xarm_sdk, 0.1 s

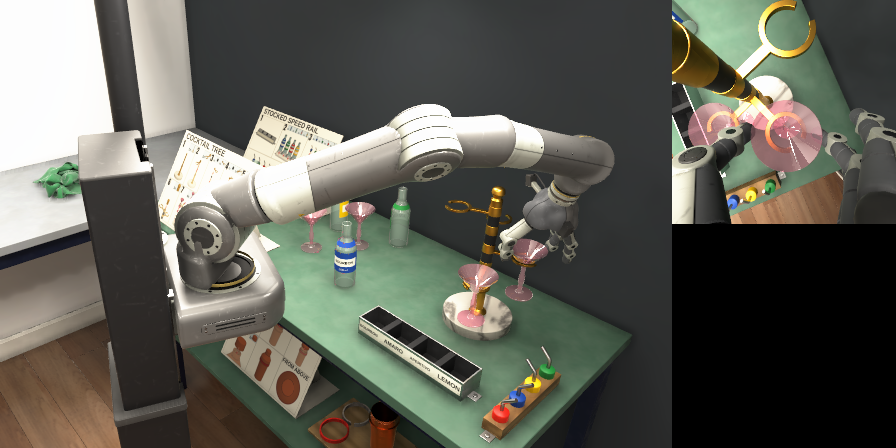R 747 -36 224, 0 36 -93, 100 -8 -3, 76, tips 0 -51 176, 30 94 176, 0 47 178, -30 96 176. Base. Camera -97 -917 879, 34 81 -47, 93 -37 3
arm.set_servo_cartesian([746.5, -36.2, 224.2, -178.0, -20.8, 84.6])
arm.set_gripper_position(422)
arm.move_thumb(0.0, -51.5, 175.6)
arm.move_index(30.3, 94.2, 175.9)
arm.move_middle(0.0, 47.5, 178.0)
arm.move_ring(-30.3, 95.7, 176.3)
base.move(0.0, 0.0, 0.0)

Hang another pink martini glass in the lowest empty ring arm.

arm.set_servo_cartesian([746.5, -36.3, 224.4, -178.0, -20.8, 84.6])
arm.set_gripper_position(557)
arm.move_thumb(0.0, -65.0, 175.6)
arm.move_index(30.3, 111.2, 166.9)
arm.move_middle(0.0, 62.5, 178.0)
arm.move_ring(-30.3, 111.2, 167.3)
